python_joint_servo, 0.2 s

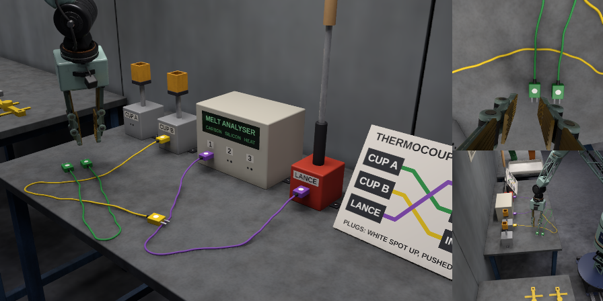R joints 50 37 118 36 26 -113, 535 -473 100, 23 12 -97, -50 87 -1, 38. Torso joints 167. Base. Camera -662 -993 585, 91 11 -39, 11 -99 0
arm.servo_j([0.878, 0.652, 2.057, 0.625, 0.452, -1.973])
arm.gripper.move(0.038)
torso.move(0.167)
base.move(0.000, 0.000, 0.000)

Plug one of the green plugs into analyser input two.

arm.servo_j([0.878, 0.651, 2.062, 0.607, 0.475, -2.025])
